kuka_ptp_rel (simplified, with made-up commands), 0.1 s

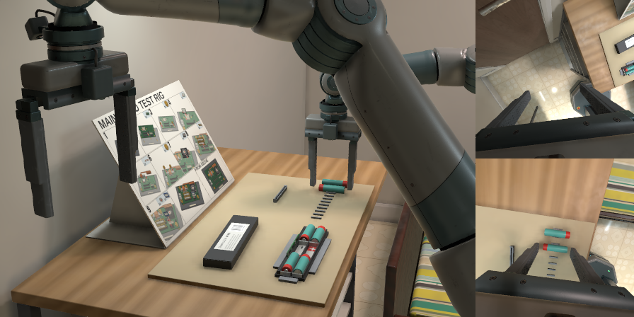R joints 123 46 -126 85 -66 82 -76, 654 -382 36, 0 0 -100, -96 -28 0, 81. L joints 142 -9 114 70 38 98 126, 559 457 307, 0 0 -100, 0 -100 0, 128. Torso joints 453. Base. Camera -47 962 599, 56 -76 -32, -81 -59 -1

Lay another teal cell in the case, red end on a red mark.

R: PTP_REL {A1 -0.03, A2 0.06, A3 -0.01, A4 0.02, A5 0.03, A6 0.01, A7 -0.04}
R: GRIP(41.0)
